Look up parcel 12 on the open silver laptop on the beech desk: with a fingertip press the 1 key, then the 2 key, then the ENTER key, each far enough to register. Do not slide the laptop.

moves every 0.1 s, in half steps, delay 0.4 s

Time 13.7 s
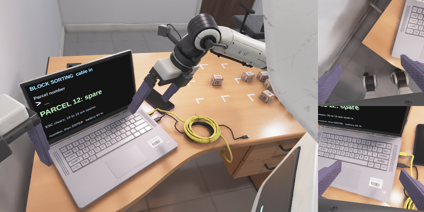C544 R508614371462592508571523567128e604578377 L449603297500600500551500586128e450546222

hold
hold
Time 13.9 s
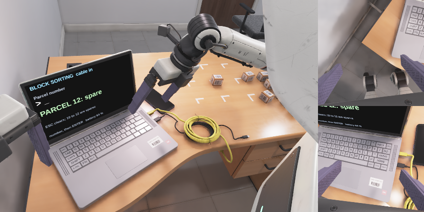C544 R508614371462592508571523567128e604578377 L449603297500600500551500586128e450546222

hold
hold
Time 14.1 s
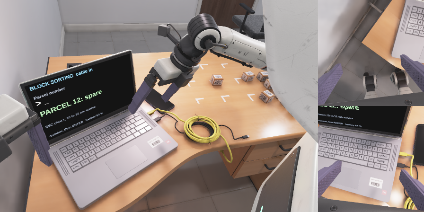C544 R508614371462592508571523567128e604578377 L449603297500600500551500586128e450546222

done
